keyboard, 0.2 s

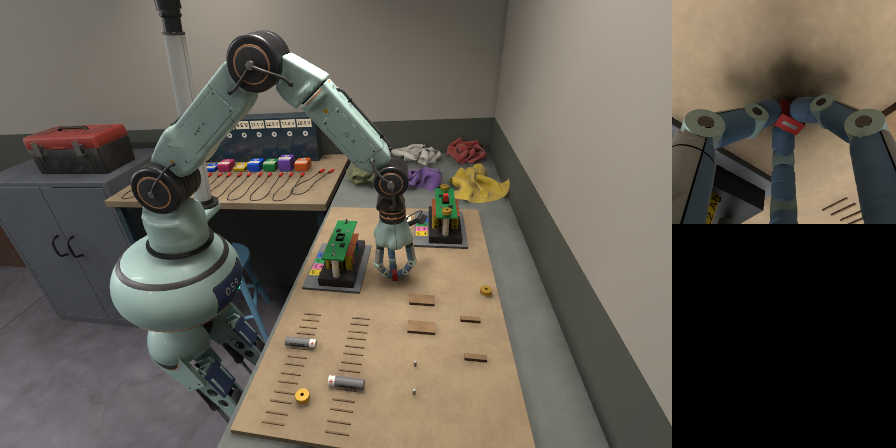R 92 570 739, 1 100 0, 3 0 -100, 10, tips 0 -12 146, 12 7 146, -12 6 146. Base. Camera 1455, -5 50 87, 100 9 0

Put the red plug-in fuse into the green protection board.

> r6 x10
